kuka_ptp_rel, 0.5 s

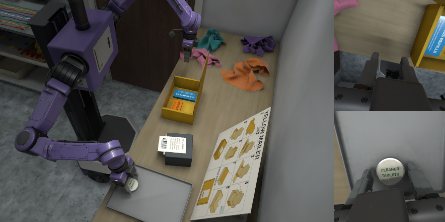R joints 150 114 41 109 -74 -109 41, 417 -536 836, 24 -1 -97, -6 -100 0, 66. L joints 139 23 40 95 -21 -81 61, 519 148 947, 0 0 -100, -6 -100 0, 40. Torso joints 651. Base. Camera 634 -915 1766, -13 63 -76, 98 22 1

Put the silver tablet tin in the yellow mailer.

R: PTP_REL {A1 1.20, A2 1.20, A3 -1.95, A4 -0.37, A5 -1.89, A6 0.90, A7 -0.99}
L: PTP_REL {A1 -0.10, A2 -0.02, A3 -0.02, A4 0.02, A5 -0.10, A6 0.13, A7 -0.02}
SET_torso({t1 0.9})
